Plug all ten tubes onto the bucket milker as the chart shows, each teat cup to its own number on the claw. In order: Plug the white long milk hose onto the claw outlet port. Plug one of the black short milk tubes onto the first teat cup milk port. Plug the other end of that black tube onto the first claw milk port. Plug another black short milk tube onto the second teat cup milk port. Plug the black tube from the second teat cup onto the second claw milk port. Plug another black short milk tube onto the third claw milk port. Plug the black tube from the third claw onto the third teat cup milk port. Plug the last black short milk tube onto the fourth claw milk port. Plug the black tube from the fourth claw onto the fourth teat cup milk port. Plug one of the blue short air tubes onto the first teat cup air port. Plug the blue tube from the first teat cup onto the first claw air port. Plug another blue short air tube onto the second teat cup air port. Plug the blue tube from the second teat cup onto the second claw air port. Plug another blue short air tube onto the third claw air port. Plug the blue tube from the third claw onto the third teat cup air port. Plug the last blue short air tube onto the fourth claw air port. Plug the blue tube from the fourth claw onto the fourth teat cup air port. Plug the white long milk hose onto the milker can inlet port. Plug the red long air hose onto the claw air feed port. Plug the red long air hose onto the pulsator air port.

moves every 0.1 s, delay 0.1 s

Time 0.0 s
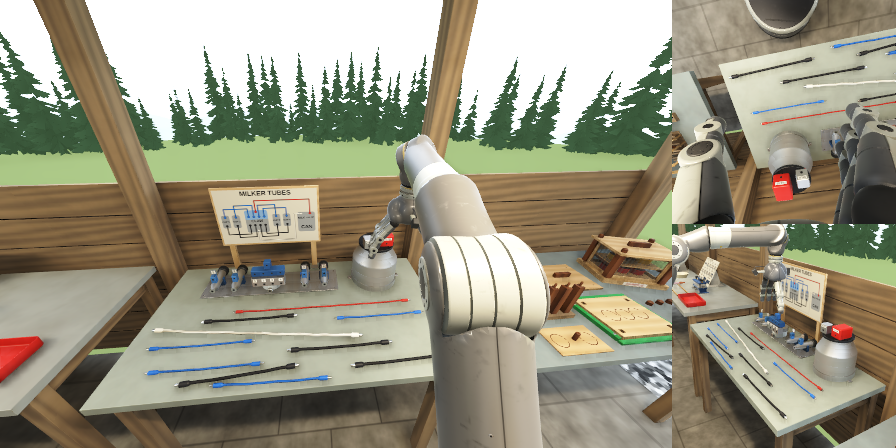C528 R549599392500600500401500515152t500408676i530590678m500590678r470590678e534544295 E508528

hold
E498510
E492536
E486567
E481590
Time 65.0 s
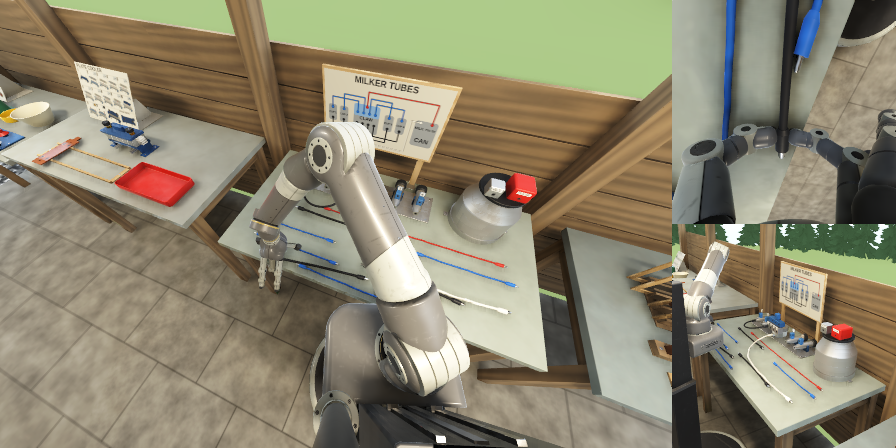C556 R439717348495600499482498402011t500480656i530620661m500514658r470619662e499568333 E502556

R500484500i500492506r500492506
R501477500i500492506r500492505
R501476500i500492505r500492505
R500485499i500493504m500474484r500492505
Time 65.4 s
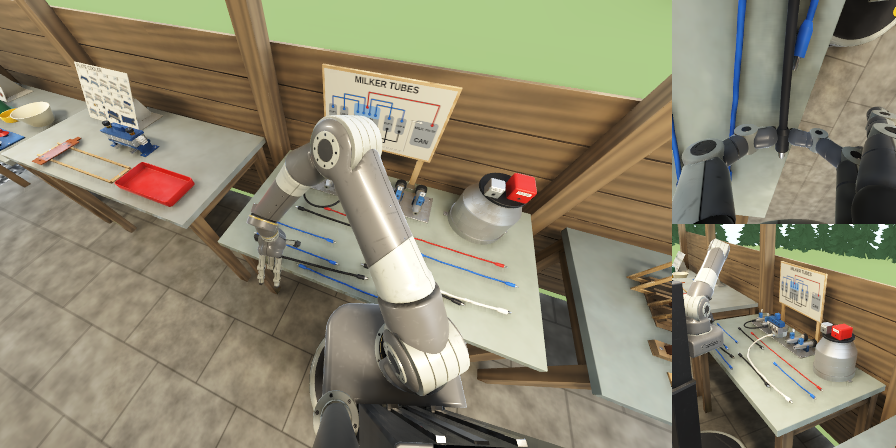C556 R439709349494600500482499402010t500481657i530611668m500514659r470609669e502564331 E502556

R500495500r500492505
Ri500494503r500492504
Ri500494503r500493503
R500498500i500494503r500495502
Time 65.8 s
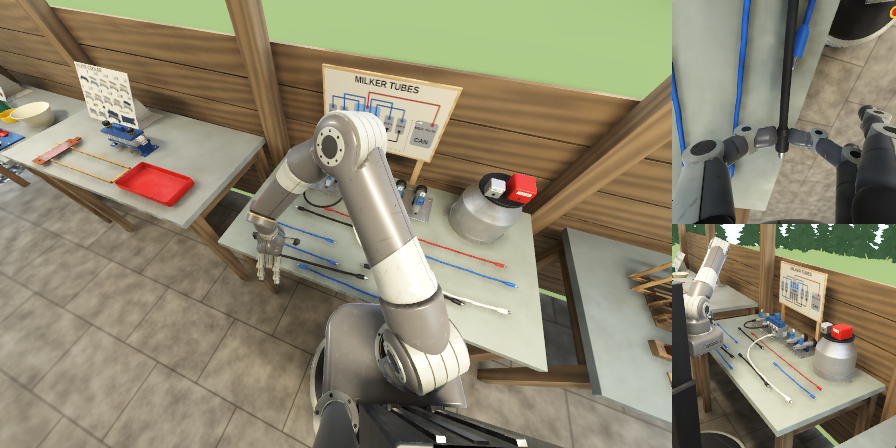C556 R439707348494600499482498402010t500481657i530602673m500514659r470599674e504562330 E502556

R500489500t500517490i500495502r500497502
R499477500500501500500i500495502r500498501
R498462500500501499500
R498449500500501498500
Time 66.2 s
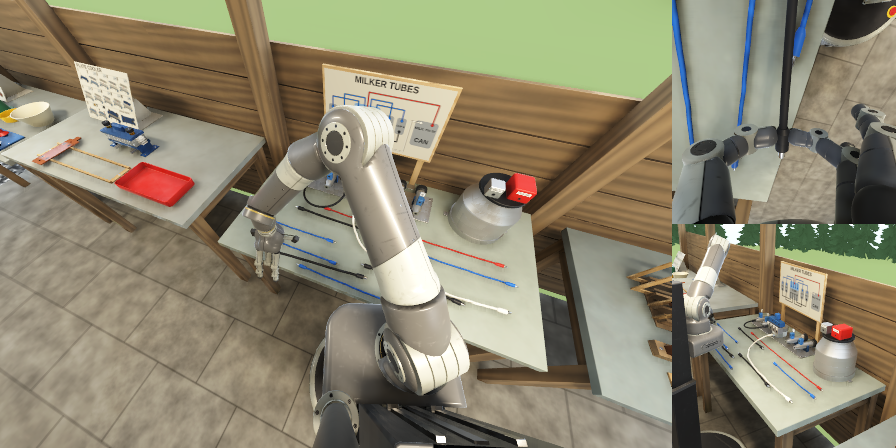C556 R438700348494600500481499402010t500481657i530596676m500514659r470595676e505559328 E502556

R498439501500502498500
R498434501
R497432500499502498500
R497433500499502498500
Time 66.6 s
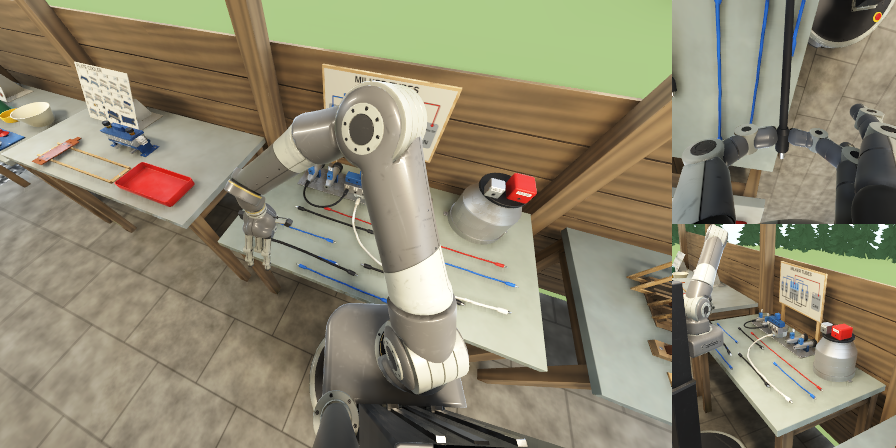C556 R437673349496600500479499402010t500481657i530595676m500514659r470595676e513547319 E502556

R497433501499502498500
R499433502500504498500
R504435509500512499500
R509442518500522499500
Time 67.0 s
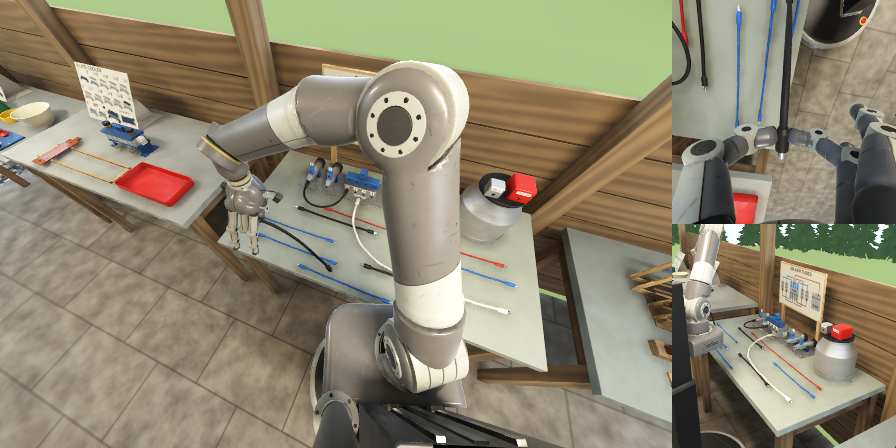C556 R437647349498600501475500403010t500481657i530595676m500514659r470595676e518537307 E502556

R516462527499531501500
R521483533499538502500
R524496536499541503500
R525501535499541504500
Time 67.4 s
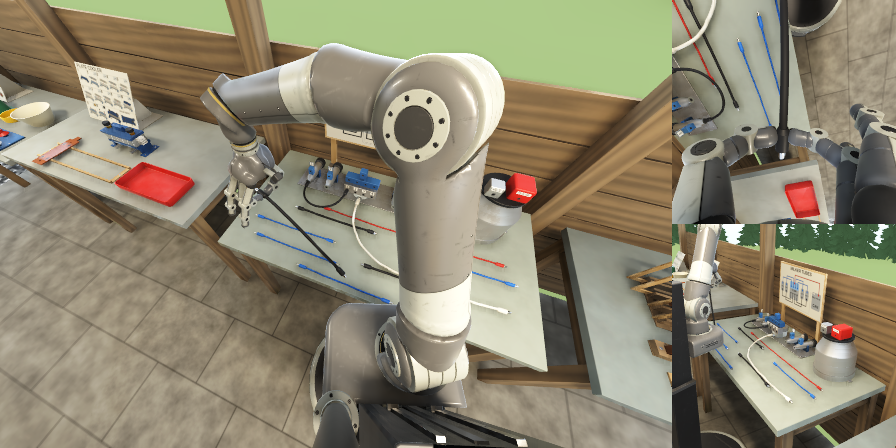C556 R443629360496600502436499423010t500481657i530595676m500514659r470595676e522533301 E502556

R525503534499540504500
R525503535498539504500
R525505536498540505500
R526510539498539506500
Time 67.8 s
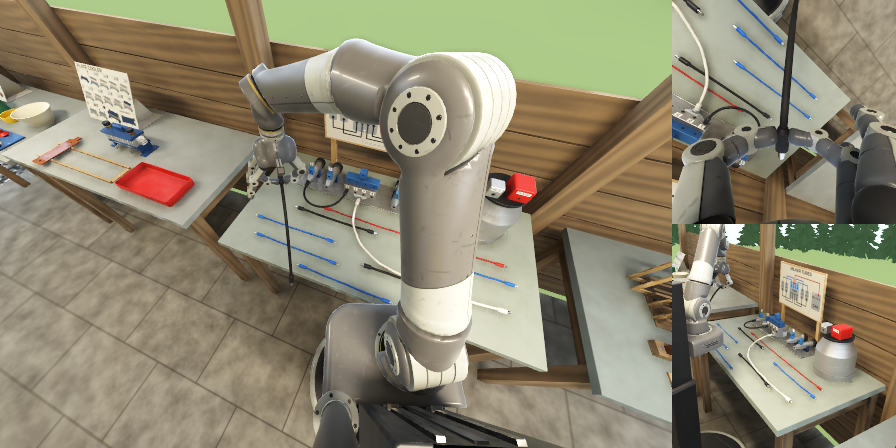C556 R456631377490599504402491483010t500481657i530595676m500514659r470595676e525533303 E502556

R528520543498535507500
R527531547498529509500
R524541547500519510500
R520548542502509509500
